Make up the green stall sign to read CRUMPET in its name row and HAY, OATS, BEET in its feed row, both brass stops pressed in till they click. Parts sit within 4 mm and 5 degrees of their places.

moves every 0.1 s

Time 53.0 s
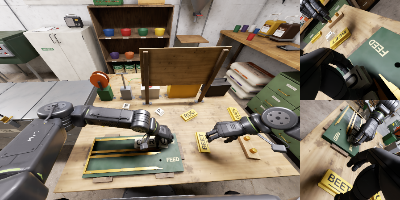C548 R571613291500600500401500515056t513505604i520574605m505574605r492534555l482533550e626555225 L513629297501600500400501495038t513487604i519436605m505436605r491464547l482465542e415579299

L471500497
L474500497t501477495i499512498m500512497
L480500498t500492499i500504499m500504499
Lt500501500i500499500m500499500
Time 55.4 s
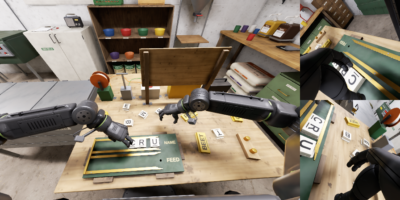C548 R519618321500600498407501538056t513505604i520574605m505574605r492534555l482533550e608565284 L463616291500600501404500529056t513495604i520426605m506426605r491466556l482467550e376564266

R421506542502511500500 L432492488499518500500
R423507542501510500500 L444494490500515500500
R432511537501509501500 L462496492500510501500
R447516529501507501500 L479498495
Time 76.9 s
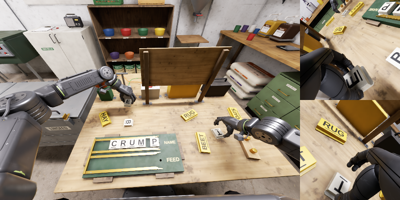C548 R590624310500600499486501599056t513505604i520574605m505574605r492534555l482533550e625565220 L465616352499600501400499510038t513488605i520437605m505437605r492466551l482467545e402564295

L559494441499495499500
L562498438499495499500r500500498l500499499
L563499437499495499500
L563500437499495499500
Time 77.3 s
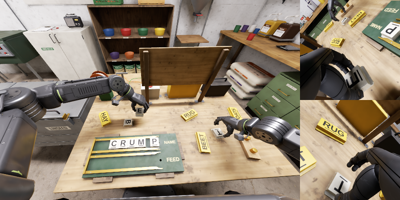C548 R590624310500600499486501599056t513505604i520574605m505574605r492534555l482533550e625565220 L484614333498600501400498504038t513487605i520437605m505437605r492466548l482466544e401560295

L564500436500496499500r499499499l500499499e524489515
L563500436500495498500e533486519
L563501437500496498500
L558509441499496499500
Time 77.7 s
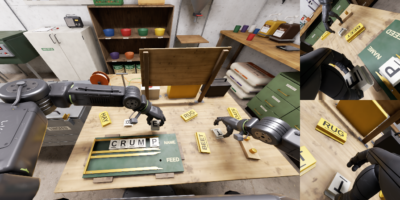C548 R590625310500600499486501599056t513505604i520574605m505574605r492534555l482533550e625565220 L507615311499600501400499498038t513487605i520437605m505437605r491465548l482465543e410556300

L552518447499496499500i498516496r500499499
L539526459
L527528472
L514522484500499499500
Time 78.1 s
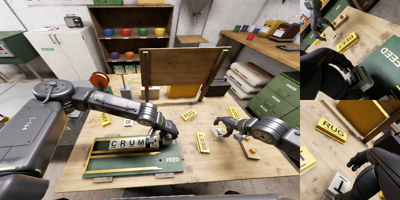C548 R589625310500600499486501599056t513505604i520574605m505574605r492534555l482533550e624565221 L519623298499600500400499495038t513487605i520437605m505437605r491464547l482465543e423561305

hold
hold
hold
hold
L498505499500501499500
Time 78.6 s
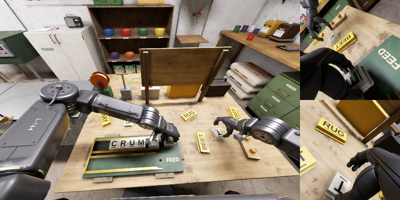C548 R589625310500600499486500599056t513505604i520574605m505574605r492534555l482533550e625565220 L521625297499600500400499494038t513487605i520437605m505437605r491464547l482465543e425564305

L496510498
L492512498500501499500
L487511497500501499500
L480507497
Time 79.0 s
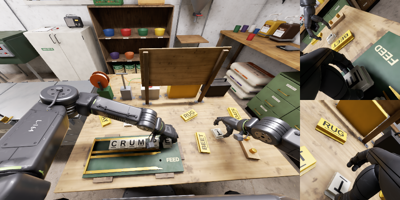C548 R589625310500600499486501599056t513505604i520574605m505574605r492534555l482533550e625565220 L519628297500600500400500495038t513487605i520437605m505437605r491464547l482465543e423566305

L475503497
L472500497e475493492
L471500497
L471500498
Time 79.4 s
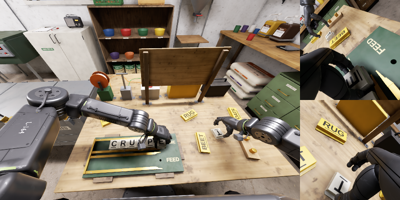C548 R589625310500600499486500599056t513505604i520574605m505574605r492534555l482533550e625565220 L511629297501600500400501496038t513487605i520437605m505437605r491464547l482465543e416565302

L473500497t502476495i499512498m500511497
L480500498t501492499i500504499m500504499
L488500498t500501500i500499500m500499500
Lt500501500i500499500m500499500
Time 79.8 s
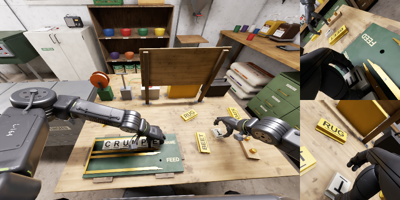C548 R590625310500600499486501599056t513505604i520574605m505574605r492534555l482533550e625565220 L504629296501600500400501496040t513488605i520435605m505435605r491464547l482465543e409564299

Lt500502500i500499500m500499500
Lt501502500i500498500m500498500
Lt501506500i500495500m500495500r500500501l500500501
Lt500509500i500492500m500492500r500502503l501502502
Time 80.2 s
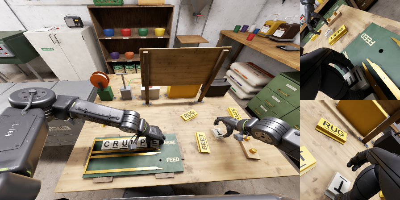C548 R590625310500600499486501599056t513505604i520574605m505574605r492534555l482533550e625565220 L503629296501600500400501496046t513491605i520432606m505432605r491465547l482465543e409564299

Li500494500m500494500r500501505l500502504
Lt500503500r500501503l500501503
Lt500499500r500500502
Lt500498500r500500502l501500501
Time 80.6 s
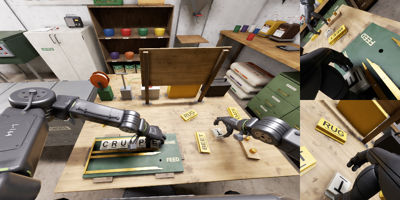C548 R590625310500600499486501599056t513505604i520574605m505574605r492534555l482533550e625565220 L503629296501600500400501496058t513497605i520426606m505426605r492466552l482467547e409564299

R499504500501499500500 L499492499t500498500l501500501
R499511500 L498479499501500501500r500500502l500500501
R500517501501498500500e502494509 L490471503501499501500r500500502l500500501
R500518500e502492512 L478472509500496501500l500500501
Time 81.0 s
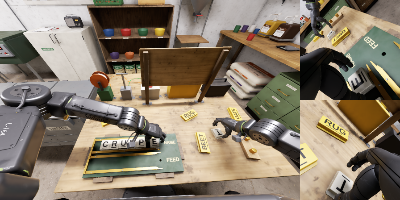C548 R590629310499600500485500599056t513505604i520574605m505574605r492534555l482533550e625565221 L502623297500600501400500495056t513496605i520426606m505426605r492466554l482467548e408560299

R499517500t500506500i500496500m500495500e502493512 L460480518500493500500r500500502l500500501
R498515499e502494510 L443489527500489500500r500500501l500500501
R498512499t500506500i500495500m500495500 L430495533500487500500l500500501
Rt500505500i500495500m500495500 L423498535500485500500l501500501
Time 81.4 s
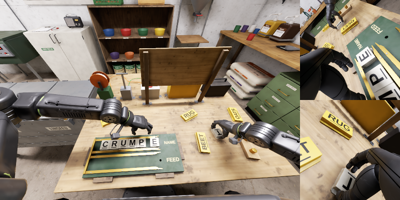C548 R590633310500600500484500599045t513511604i520569605m505569605r492534555l482533550e626562225 L484619306500600500401500484056t513495605i520426606m505426605r492466555l482467549e394555289

Rt500504500i500495500m500495500 L421499536500485500500
Rt500504500i500495500m500495500 L420499537500485500500
Rt500505500i500498500m500498500 L419500537500485500500e467499451
Rt501517497i499493499m500493498r500500498l500500498 L419500538500485501500
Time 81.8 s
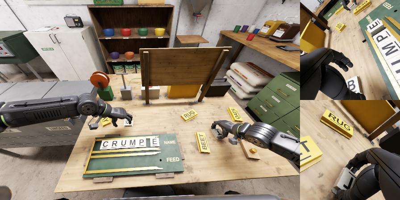C547 R590634310500600500484500599041t513512604i520566606m505566605r492534555l482533550e626562225 L459619318501600500405501467056t513495605i520426606m505426605r492466555l482467550e380555273

Rt502528493i499488497m500488496 L420501538500485501500
Rt502530492i499486497m500487496r500500497l500500498 L422503537500485501500
R500491499t503530491i499484497m500485496l501500498 L431508532500487501500
R500476499r500500498 L446514524500489501500
